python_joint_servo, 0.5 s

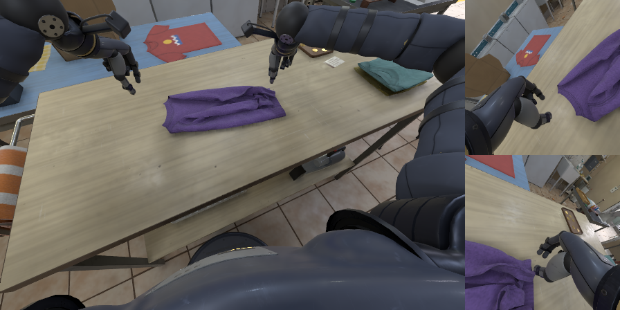R joints 103 51 -103 99 61 -77 79, 613 -295 930, 0 0 -100, 89 -46 0, 23, tips 15 28 124, 24 66 126, 6 66 125, -10 40 66, -22 40 59. L joints 82 39 -62 104 63 -87 43, 578 131 1002, 0 -1 -100, -96 27 0, 18, tips 15 -24 125, 15 -70 126, 7 -44 75, -10 -40 66, -22 -39 60. Torso joints 598. Base. Head -15 58. Camera 117 -18 1295, 51 -14 -85, -26 -97 0
right.servo_j([1.793, 0.898, -1.792, 1.730, 1.066, -1.347, 1.379])
right.gripper.move(0.023)
right.move_thumb(0.015, 0.028, 0.124)
right.move_index(0.024, 0.066, 0.126)
right.move_middle(0.006, 0.066, 0.125)
right.move_ring(-0.010, 0.040, 0.066)
right.move_little(-0.022, 0.040, 0.059)
left.servo_j([1.438, 0.684, -1.086, 1.813, 1.107, -1.513, 0.742])
left.gripper.move(0.018)
left.move_thumb(0.015, -0.024, 0.125)
left.move_index(0.015, -0.070, 0.126)
left.move_middle(0.007, -0.044, 0.075)
left.move_ring(-0.010, -0.040, 0.066)
left.move_little(-0.022, -0.039, 0.060)
torso.move(0.598)
base.move(0.000, 0.000, 0.000)
head.move(-0.261, 1.013)

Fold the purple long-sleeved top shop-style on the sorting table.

right.servo_j([1.795, 0.964, -1.767, 1.733, 1.115, -1.234, 1.144])
right.move_thumb(0.015, 0.029, 0.124)
right.move_little(-0.021, 0.040, 0.059)
left.move_little(-0.021, -0.039, 0.059)
